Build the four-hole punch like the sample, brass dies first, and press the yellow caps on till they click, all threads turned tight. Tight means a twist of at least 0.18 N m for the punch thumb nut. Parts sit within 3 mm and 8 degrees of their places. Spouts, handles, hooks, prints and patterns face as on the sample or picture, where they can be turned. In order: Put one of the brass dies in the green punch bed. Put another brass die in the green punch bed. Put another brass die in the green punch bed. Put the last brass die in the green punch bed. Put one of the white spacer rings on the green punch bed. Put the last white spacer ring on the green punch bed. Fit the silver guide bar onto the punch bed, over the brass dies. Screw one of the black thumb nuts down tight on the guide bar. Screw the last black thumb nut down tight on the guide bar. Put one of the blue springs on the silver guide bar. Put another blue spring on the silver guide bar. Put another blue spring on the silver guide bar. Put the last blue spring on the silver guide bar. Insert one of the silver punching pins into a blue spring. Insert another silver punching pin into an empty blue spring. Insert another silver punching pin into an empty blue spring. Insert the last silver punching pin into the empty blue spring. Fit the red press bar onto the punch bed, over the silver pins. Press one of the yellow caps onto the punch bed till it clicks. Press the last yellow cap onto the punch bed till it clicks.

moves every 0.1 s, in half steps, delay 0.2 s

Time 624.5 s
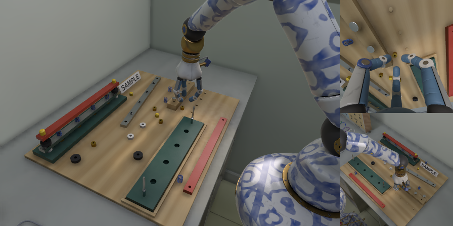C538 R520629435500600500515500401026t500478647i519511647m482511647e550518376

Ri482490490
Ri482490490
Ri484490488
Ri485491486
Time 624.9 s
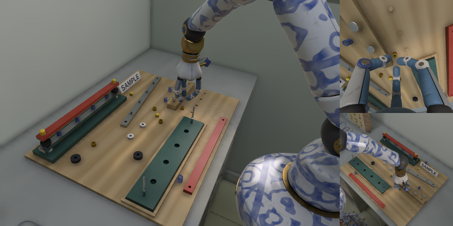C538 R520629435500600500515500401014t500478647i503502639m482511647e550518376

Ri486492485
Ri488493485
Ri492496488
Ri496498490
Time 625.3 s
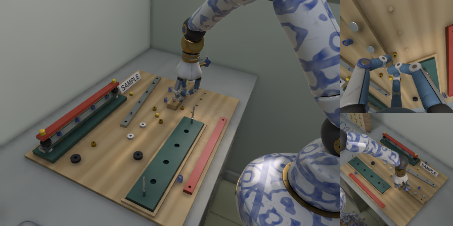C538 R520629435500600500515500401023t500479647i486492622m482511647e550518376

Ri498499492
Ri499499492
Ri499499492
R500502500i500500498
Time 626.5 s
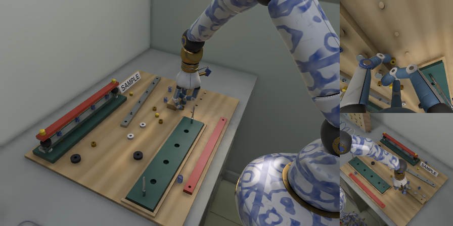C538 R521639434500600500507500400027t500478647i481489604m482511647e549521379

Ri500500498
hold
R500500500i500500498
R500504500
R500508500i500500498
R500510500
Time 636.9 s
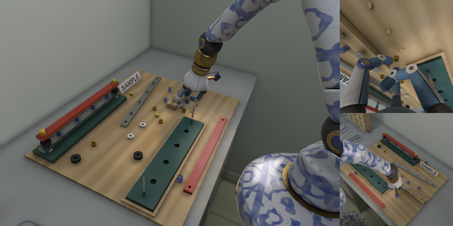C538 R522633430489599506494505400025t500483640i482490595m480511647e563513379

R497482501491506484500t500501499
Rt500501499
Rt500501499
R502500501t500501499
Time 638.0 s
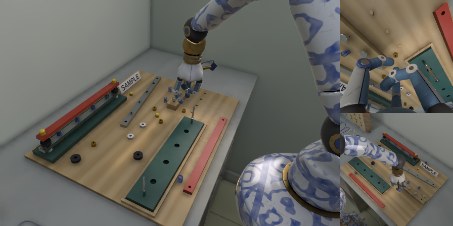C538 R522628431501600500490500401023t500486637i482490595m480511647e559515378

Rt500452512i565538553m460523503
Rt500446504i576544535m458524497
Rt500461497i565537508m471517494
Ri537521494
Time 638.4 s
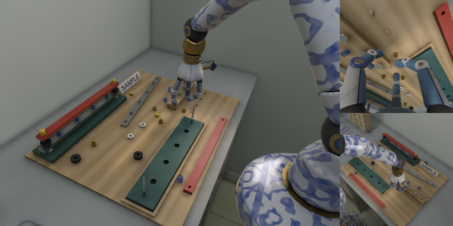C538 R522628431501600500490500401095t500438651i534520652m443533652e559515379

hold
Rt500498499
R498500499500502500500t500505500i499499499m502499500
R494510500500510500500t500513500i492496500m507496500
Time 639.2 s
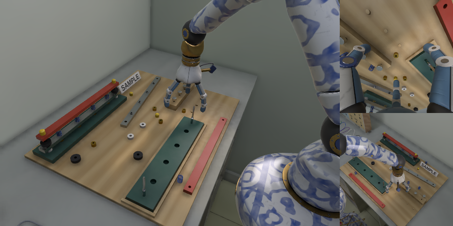C538 R520631431501600500482500402121t500433647i559534647m440535647e557516379

R500504500500502500500t500504500i490494500m510495500
Rt500506500i490494500m509495500
Rt500507500i490494500m509494500
Rt500508500i490494499m510494500
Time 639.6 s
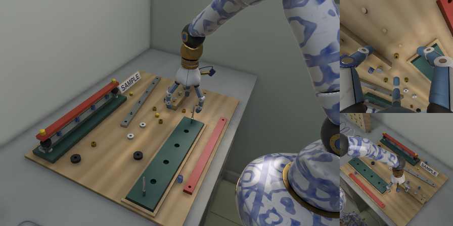C538 R520633431500600500480500402099t500439647i547527647m451529647e556517380

Rt500508499i490494494m510494497
Rt500508499i490494490m510494493
Rt500508500i489494488m510494489
Rt500510497i490494492m511494489
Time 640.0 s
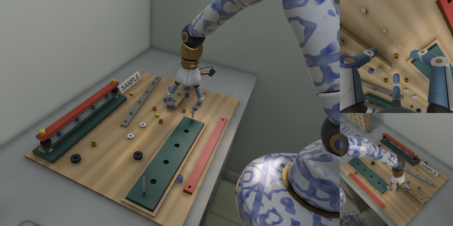C538 R520633431500600500480500402072t500449646i534519641m464521644e556517380

Rt500512492i490495496m510494493
Rt500512489i491495499m509495497
Rt500512490i495497499m506497499
Rt500510494i495497499m505497499
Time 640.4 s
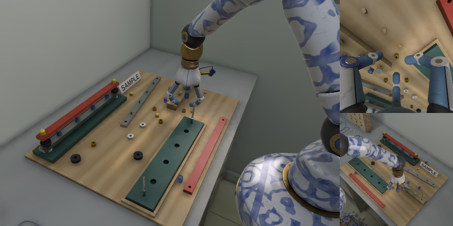C538 R520633431500600500480500402043t500464639i522513633m476514633e556517380

Rt500507497m505497499
Rt500505499
Rt500504500m502499500
Rt500505500
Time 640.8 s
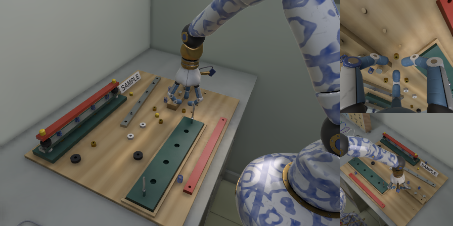C538 R520633431500600500480500402028t500474633i517510632m482510632e556517380

Rt500503499i499499499m501499499
R500506500t500503500i500500501m501500500
R498518499t500501499i498499499m502499499
R498530499t500503499i496498498m504497498
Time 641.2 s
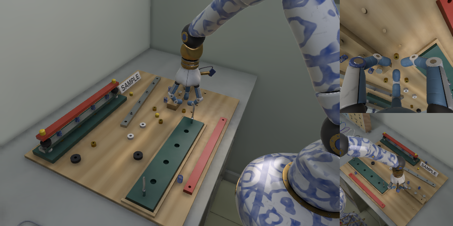C538 R520633431500600500480500402023t500479632i516509632m483510632e556517380

R500538500t500501500i501500500m499500500
R500534500i502501501m498501501
R500526500
R500516500
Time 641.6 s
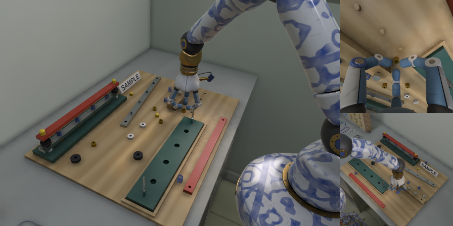C538 R520640430500600499480499402021t500481632i516509632m484509632e554521383

hold
hold
hold
Rt500503500i497499500m503499500
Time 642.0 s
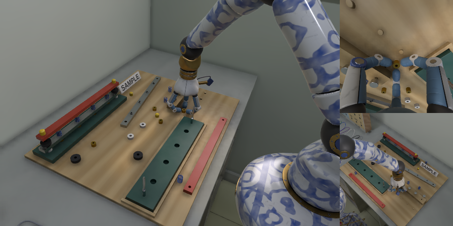C538 R520642430500600499480500402022t500481632i517509632m483509632e554522384

R500498500t500505500i496498500m504498500
Ri496498500m504498500
Rt500504500i496498500m504498500
Rt500504500i496498500m504498500
Rt500504500i496497500m504498500
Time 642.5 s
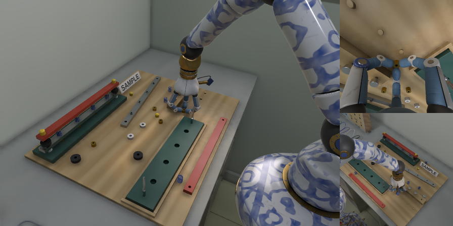C538 R520642430500600499480500402013t500486632i513507632m487507632e554522384

Rt500499500i499499499m501499499
Rt500501498i496498497m503498497
Rm504498497
Rt500503498i496497497
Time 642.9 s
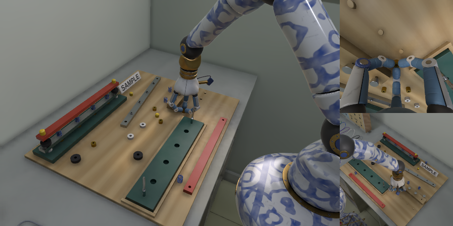C538 R520642430500600499480500402010t500487632i511507633m489506632e554522384

Rt500503499
hold
hold
R501480498501506498500i496498498
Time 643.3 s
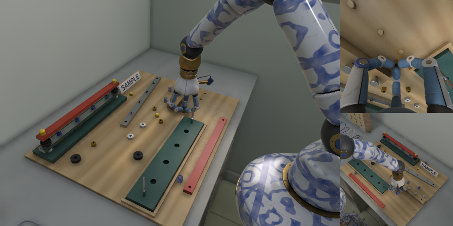C538 R520642430500600500480500402009t500487632i511506632m489506632e554521383

R500454494503516499500
R499424480506536496500
R498406465507556492500
R497408441508566490500e496450409
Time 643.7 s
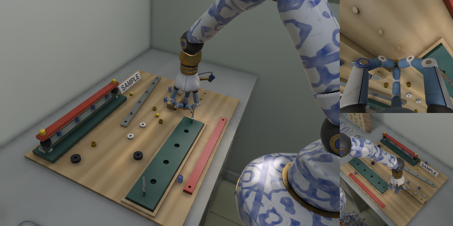C538 R520633429501600502468502405009t500487632i511506632m489507632e555516378

R496426421510568491500
R497456402511568489500
R497488396509568488500
R497528407506568490500
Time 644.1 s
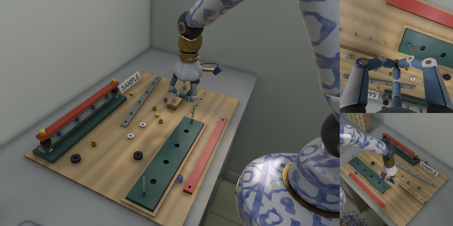C538 R520618414509599507429511431009t500487632i511506632m489507632e555507359

R497558428508562490500
R499570459505540493500
R498566482501518496500
R499550497500506500500
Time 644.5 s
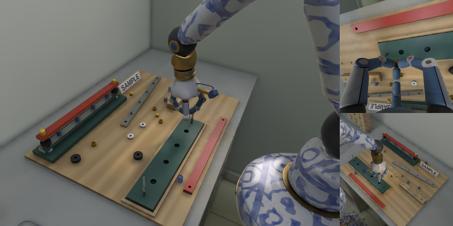C538 R520627399518598507408519466009t500487632i511506632m489507632e549509352

R500532500
R500514500
hold
R500500500
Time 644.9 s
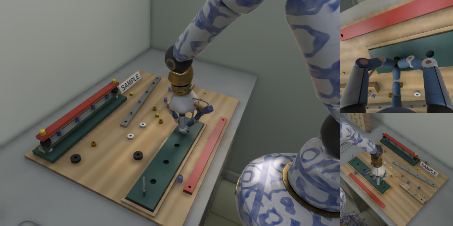C538 R520635399518598506407519468009t500487632i511506632m489507632e544512354

Rm503497498
hold
hold
hold
hold
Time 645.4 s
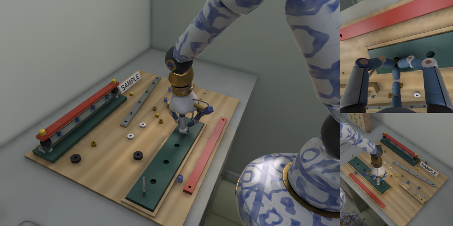C538 R520635399518598506407519468009t500487632i511506632m489506632e544512354

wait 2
R502498501493502506500
R502498501488502510500
R506498502484502513500
R504498501487502512500
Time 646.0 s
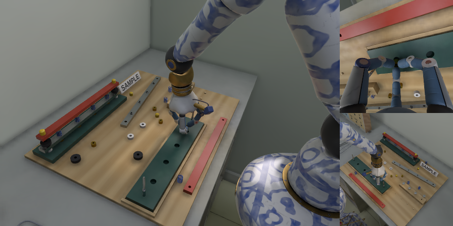C538 R520635399516599503406516468009t500487632i511506632m489506632e546512357

R502498501492502510500
hold
hold
hold
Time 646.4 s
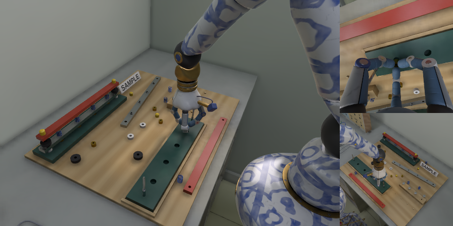C538 R520635399509600496405507469009t500487632i511506632m489506632e550511360

R500500500
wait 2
R502504501
R502510501
R502512501
R500508500
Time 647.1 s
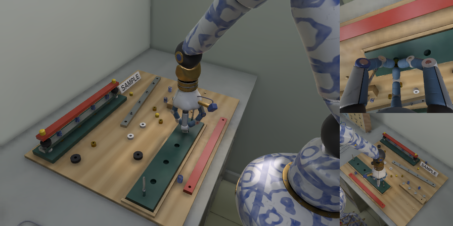C538 R520635399509600496405507469009t500487632i511506632m489506632e549511361

R500504500
R500502500
R500502500
R498500499
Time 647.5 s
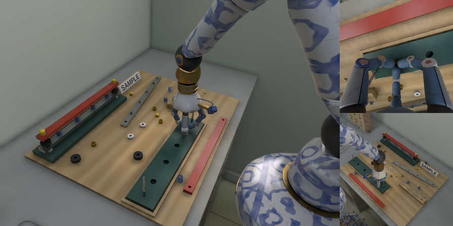C538 R520637399509600496405507469009t500487632i511506632m489506632e548512361

R496500499
hold
R498502499499500504500
R500502500497500507500
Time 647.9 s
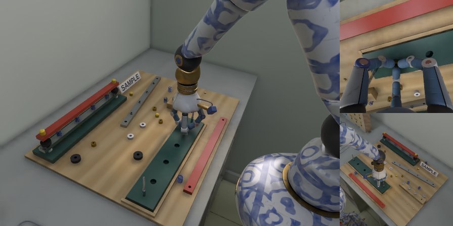C538 R520637399509600496405507469009t500487632i511506632m489506632e548512361

R502502501496500511500
R504502501495500513500
R504502501494500515500
R504502501494500517500
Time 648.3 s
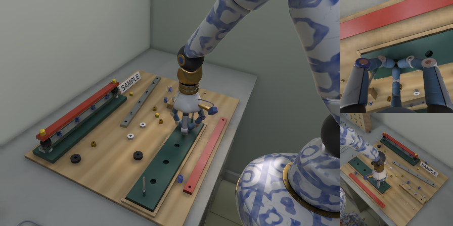C538 R520638399503600494405501469009t500487632i510506632m489506632e551511364

hold
hold
hold
hold
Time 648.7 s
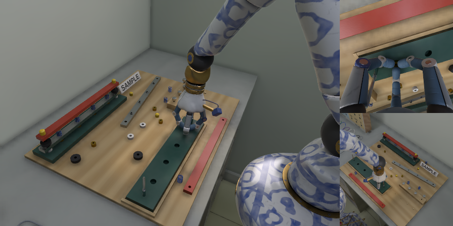C538 R520638399494599490405492469009t500487632i510506632m489506632e555510367

hold
Rt500502499i498499499m502499499
Rt500501500i499500500m501500500
Rt500499500i501501500m499500500
Rt500498500i502501500m498501500
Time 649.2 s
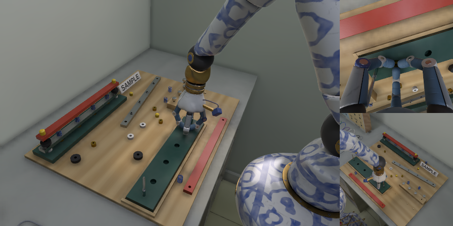C538 R520638399495599490405492469009t500487632i511506632m489506633e555510367

Rt500497500i503501500m497501500
Rt500494500i506503500m495503500
hold
hold
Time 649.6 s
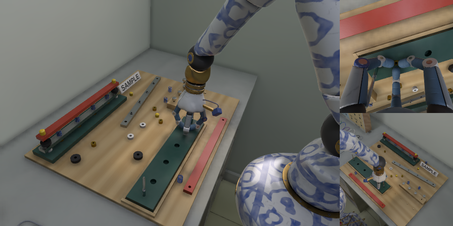C538 R520638399495599490405492469014t500485633i513507633m487507633e555510367

hold
hold
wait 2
R500488500
R500470500
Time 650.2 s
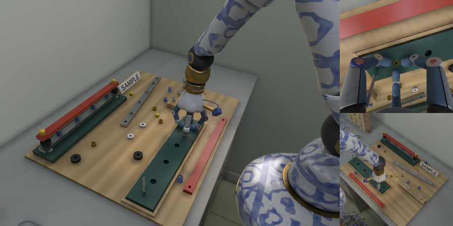C538 R520638399495599490405492469023t500480632i517510633m483509633e555510367

R500444500
R497418501500502500500
R487412517503506499500
R468428539503514497500
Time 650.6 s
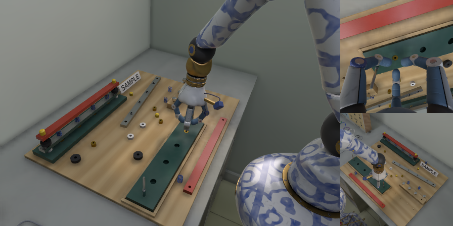C538 R520628399494599490405492469023t500480632i517510633m483509633e560506362

R449458560504520495500
R438490573505522493500
R437514576504520495500e433550536
R437530576506520496500
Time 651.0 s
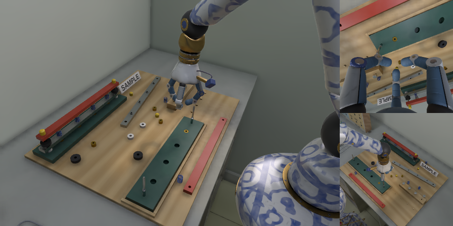C538 R511618410496600494402495481023t500480632i517510633m483509633e556508362

R441540572506520496500
R445544565506518496500
R454544558507516498500
R464540544506514500500
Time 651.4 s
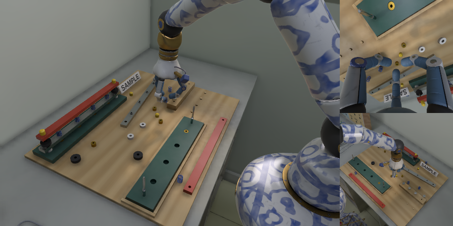C538 R498625425500600497400500494023t500480632i517510633m483509633e542521371

R476534529504510500500
R487528518
R494518510502502501500
hold
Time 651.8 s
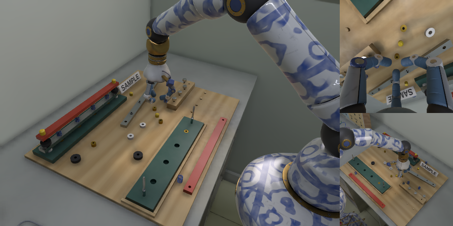C538 R493632431501600500400501502023t500480632i517510633m483509633e537530375

hold
hold
hold
hold
hold
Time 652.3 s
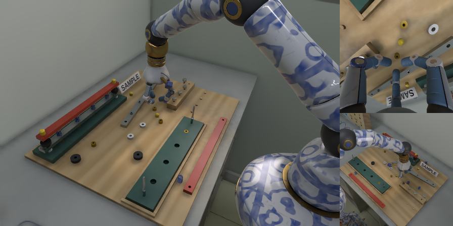C538 R493633432500600500400500502023t500480632i517510633m483509633e536530376

hold
R499512497
R499524497
R498536499
R500540500
R500532500
R500522500
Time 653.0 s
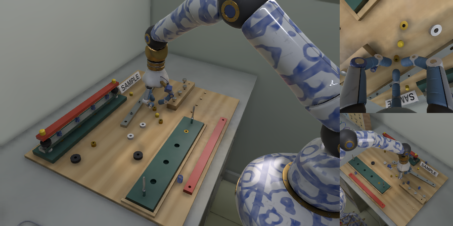C538 R492639432501600500400501502023t500480632i517510633m483509633e535533377

R500512500
hold
hold
hold
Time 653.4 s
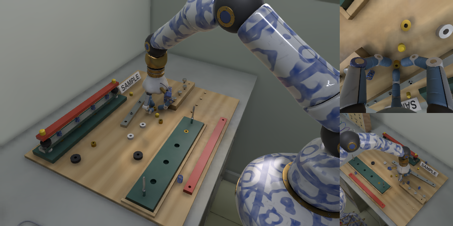C538 R493643432501600500400501502023t500480632i517510633m483509633e534535378

R500498500t500505500i496498500m505498500
hold
R500498500t500505500i496498500m505498500
Rt500504500i496498500m505497500
Rt500504500i496498500m504497500
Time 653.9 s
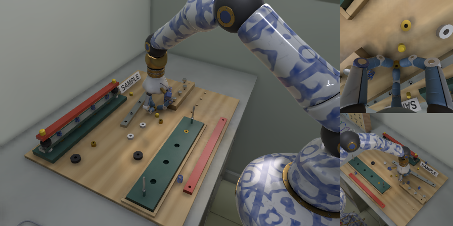C538 R493643432500600500400500502014t500485632i514508633m488507633e534535378

Rt500499500i499499499m501499499
Rt500501498i497498497m503498496
Rt500502497i496498496m504498496
Rt500504498i496498497m505498497
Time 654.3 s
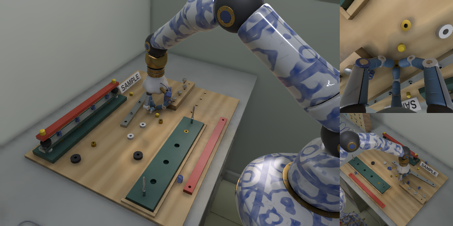C538 R492643432500600500400500502011t500486633i512507633m489506633e534535378

Rt500503499i496498498m504498498
hold
hold
R501478496
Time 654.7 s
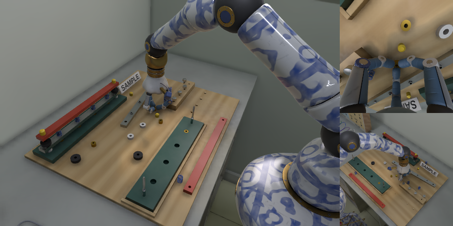C538 R492643432500600500400500502010t500487632i512507632m489506632e534535378

R505456487500498500500
R515450454500490496500
R527458423502484490500
R535470402502480488500
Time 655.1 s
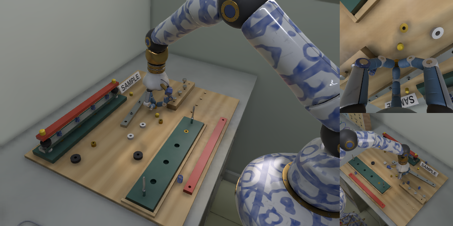C538 R494636428501600500400501499009t500487632i512506632m490506632e536529374

R540482395501478487500
R541492393501478485500
R538496395501480485500
R537502397501480487500
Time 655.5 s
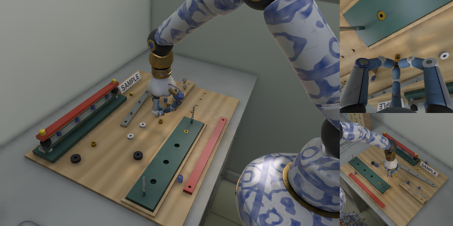C538 R502631407509600503402509484009t500487632i512506632m490506632e541517360

R535508402501480487500e511476444
R530512417500484489500e503486452
R522514436499488491500
R516516459500492496500
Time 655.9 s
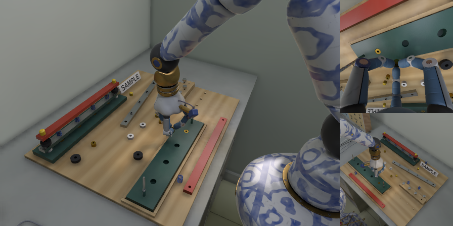C538 R509632388516599506406517471009t500487632i512506632m490506632e543511349

R509514476499496497500
R504510489
hold
hold
